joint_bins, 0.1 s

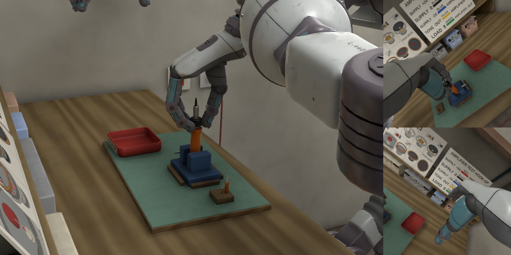R joints 55 136 -23 132 107 -31 29, 535 -450 315, 0 0 -100, 100 0 0, 119, tips 21 -14 152, 30 130 154, 6 130 155. L joints 115 10 -86 129 46 -101 93, 488 -204 127, -1 -1 -100, -94 33 1, 13, tips 20 -40 153, 33 -74 154, 9 -73 155. Torso joints 291. Camera 963 510 451, -51 -78 -37, -84 54 2

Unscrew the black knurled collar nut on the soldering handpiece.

128 128 127 128 128 128 127 255 128 128 128 128 128 128 128 128 128 128 128 128 128 128 128 128 0 128 128 128 128 128 128 128 128 128 128
